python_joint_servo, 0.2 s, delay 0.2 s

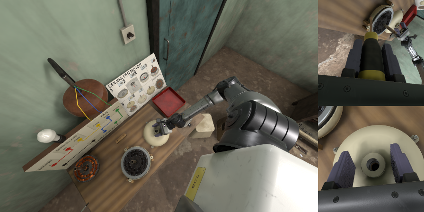R joints 2 56 -63 108 -36 -10 -109, 313 -210 883, 56 60 -57, 73 -68 0, 58. L joints 23 82 -53 106 -55 49 11, 374 383 1064, 9 -70 -71, 24 -67 70, 29. Torso joints 547. Base. Camera 193 -52 1674, 23 -37 -90, -85 -53 0
right.servo_j([0.040, 0.981, -1.098, 1.880, -0.624, -0.171, -1.906])
right.gripper.move(0.058)
left.servo_j([0.396, 1.428, -0.931, 1.856, -0.962, 0.852, 0.186])
left.gripper.move(0.029)
torso.move(0.547)
base.move(0.000, 0.000, 0.000)

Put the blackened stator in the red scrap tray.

right.servo_j([0.200, 1.032, -1.281, 2.051, -0.455, -0.309, -2.030])
right.gripper.move(0.055)
left.servo_j([0.396, 1.430, -0.930, 1.854, -0.959, 0.855, 0.184])
left.gripper.move(0.000)
